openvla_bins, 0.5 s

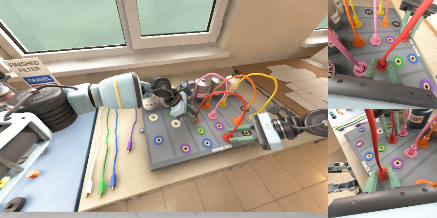R 263 101 419, -72 30 62, 24 -74 63, 30. L 134 32 482, 72 54 44, -15 74 -66, 30. Base. Head 0 48. Camera 435, 0 -67 -74

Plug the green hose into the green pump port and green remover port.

138 112 106 128 128 128 70 117 115 116 128 128 128 70 128 128 128 128 128
